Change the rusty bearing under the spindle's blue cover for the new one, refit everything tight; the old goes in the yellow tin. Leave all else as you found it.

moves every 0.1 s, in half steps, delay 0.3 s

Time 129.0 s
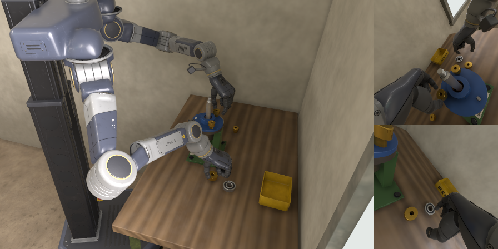C535 R530686441500600499599500512032t515514624i515579625m506543574r490540566l479539559e458621375 L534656502499600500431499572017t511477625i515434625m507456575r490460566l478461560e476618586

L484500516
hold
L499500503t499501500i500501500
Li500502500
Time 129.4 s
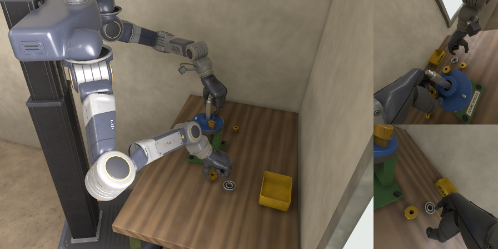C535 R530686441500600499599500512032t515514624i515579625m506543574r490540566l479539559e457621375 L527656502500600500431500572014t515473624i515432625m507456575r490460566l478461560e473619588

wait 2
L499500504
hold
Li500503499
hold
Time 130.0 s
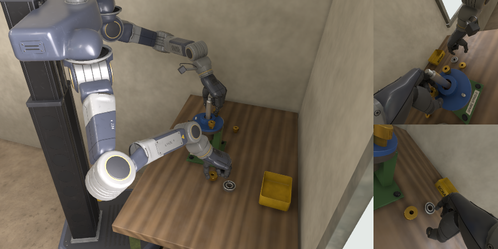C535 R530686441500600499599500512032t515514624i515579625m506543574r490540566l479539559e458621375 L526656502499600500431500573015t515474624i515432626m507456575r490460566l478461560e472619589

hold
L511500522
L524500536
L541500529i499504499
L548502512i498509499
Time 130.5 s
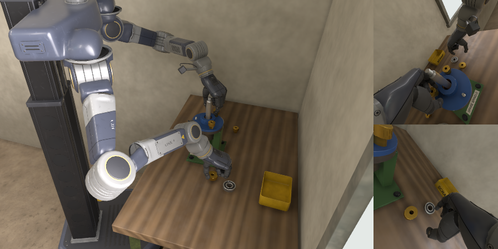C535 R530686441500600499599500512032t515514624i515579625m506543574r490540566l479539559e458621375 L527656502499600500431500573015t515474624i515432625m507456575r490460566l478461560e472620589

L521500479i500510499e526488477
L496496459i500501500e524490478
L471496467i500498500e508500491
L453498483t504497500e492506507
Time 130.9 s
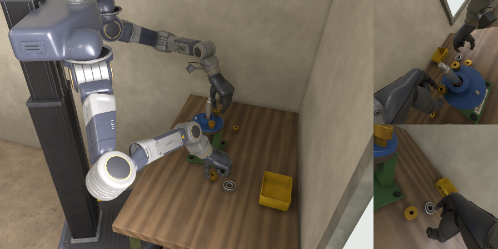C535 R530686441500600499599500512032t515514624i515579625m506543574r490540566l479539559e458621375 L535657505499600500431500572014t515474624i515434625m507456575r490460566l478461560e473619588

L462498512t506494500
L482500537t502497500
L510500539500500500500t500499500
L534500533
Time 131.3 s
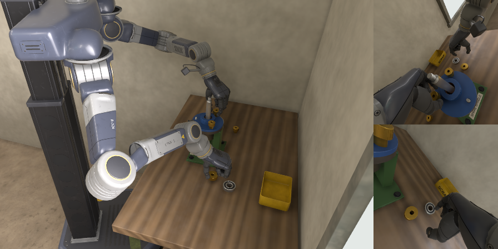C535 R530686441500600499599500512032t515514624i515579625m506543574r490540566l479539559e458621375 L528656500499600500431500573015t514475624i515433625m507456575r490460566l478461560e475618587

L542502514i499508499
L531502484t500501500i500509499
L504498465i500503500
L476496464i500500501
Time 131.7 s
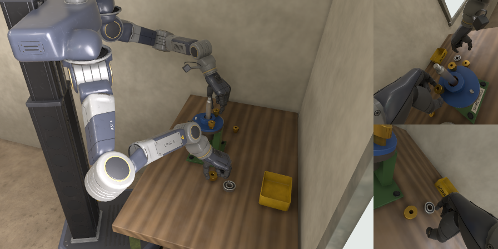C535 R530686440500600499599500512032t515514624i515579625m506543574r490540566l479539559e457621374 L532656506500600500431500573016t515473624i515429626m506456575r490460566l478461560e472618590

L458496480t502498500i500499500e497500503
L454498502t505494500
L476500531
L503500543t501499500
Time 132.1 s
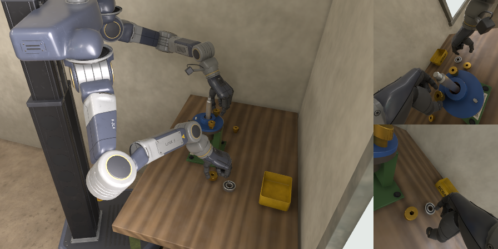C535 R530686441500600499599500512032t515514624i515579625m506543574r490540566l479539559e458621375 L532656500499600500431499572019t512479625i515433626m507456575r490460566l478461560e476618586

L527500533
L547500523t500501500
L536502495i499510499
L513500467e528490475
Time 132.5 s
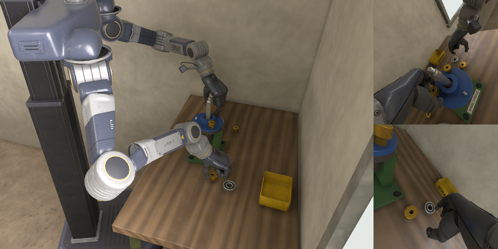C535 R530686440500600500599500512032t515514624i515579625m506543574r490540566l479539559e457621375 L528656503500600499432500573017t516473625i516426626m506456575r490460566l478461560e472619590

L484496463i500501500
L460496473i500499500
L455498495t504495499
L468498525t503495499
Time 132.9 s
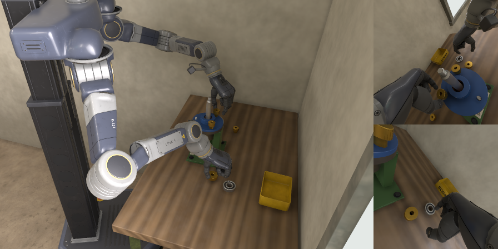C535 R530686441500600499599500512032t515514624i515579625m506543574r490540566l479539559e458621375 L535656502499600500431499572017t513477625i515434625m507456575r490460566l478461560e476617586

L496500539t501499500
L521500540
L541500525t499500500e510486499
L543502503i499510498
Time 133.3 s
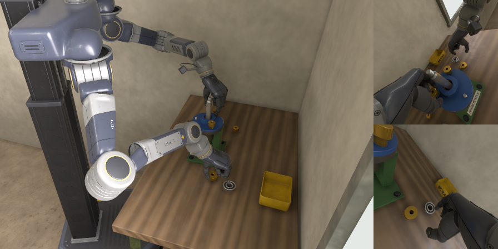C535 R530686441500600499599500512032t515514624i515579625m506543574r490540566l479539559e457621375 L527656502500600500431500573015t515473624i515430626m507456575r490460566l478461560e473619588

L517500476i500507499
L492498461i500501500
L468498470
L452498488t505497500
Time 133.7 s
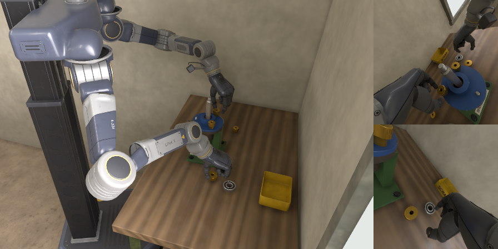C535 R530686441500600499599500512032t515514624i515579625m506543574r490540566l479539559e458621375 L535656504499600500431500572014t515473624i515433625m507456575r490460566l478461560e474617588

L465498515t507495500
L487498538t502498500
L514500538e487494519
L537500532t499500500
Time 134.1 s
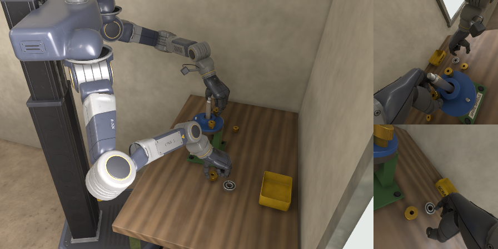C535 R530686441500600499599500512032t515514624i515579625m506543574r490540566l479539559e458621375 L528656500500600500431500573015t514474624i515433625m507456575r490460566l478461560e475618587

L542502512i499508499
L528500481i500509498
L499498463i500502499
L471498463
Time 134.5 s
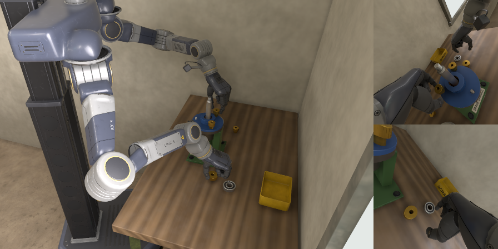C535 R530686441500600499599500512032t515514624i515579625m506543574r490540566l479539559e457621374 L533656506500600500431500573015t515473624i515429626m506456575r490460566l478461560e472618590

L457498482i500498501
L458498507t506495500e483502518
L481498533
L505500542t501499500
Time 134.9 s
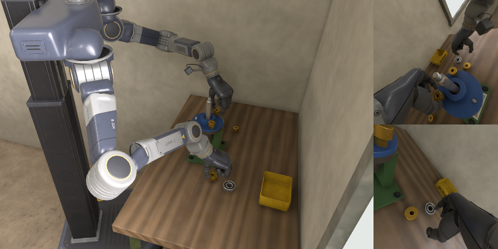C535 R530686441500600499599500512032t515514624i515579625m506543574r490540566l479539559e458621375 L531656500499600500431499573018t512478625i515434625m507456575r490460566l478461560e476617586

L529500531
L546502519t499500500i499507499
L532502490i499510498
L508498464
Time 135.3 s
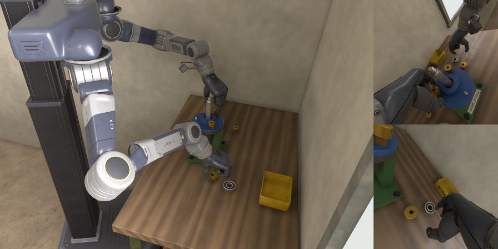C535 R530686440500600500599500512032t515514624i515579625m506543574r490540566l479539559e457621374 L529656504500600499432500573018t516473625i516424627m506456575r490460566l478461560e472618590

L480496464i500501500e516494484
L459496477i500499500e500498500
L456498499t505495499
L470500526t504496499i500499500
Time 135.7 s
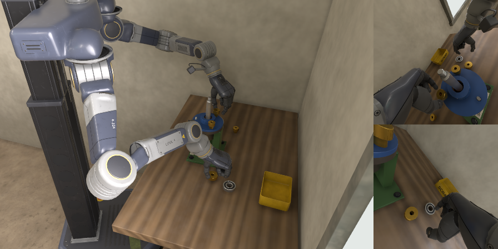C535 R530686441500600499599500512032t515514624i515579625m506543574r490540566l479539559e458621375 L534656502499600500431499572017t511477625i515434625m507456575r490460566l478461560e476617586

L500500540t501499499
L525500538
L541502523t499501500i499505499
L540502500i499510499
